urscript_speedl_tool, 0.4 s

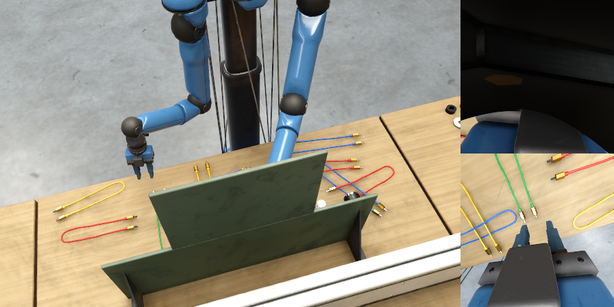R -401 1340 849, 2 96 -26, -100 0 -7, 37. L 92 1404 621, 9 93 -34, -97 0 -25, 15. Base. Camera 1473, -5 82 57, 100 6 0

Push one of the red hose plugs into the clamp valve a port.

speedl(in_tool([0.000, 0.000, 0.000, 0.00, 0.00, 0.00]), a=5) # right
rq_move(153) # right
speedl(in_tool([-0.001, -0.001, -0.005, 0.00, 0.00, 0.00]), a=5) # left
rq_move(183) # left
set_base([0.000, 0.000, 0.000])
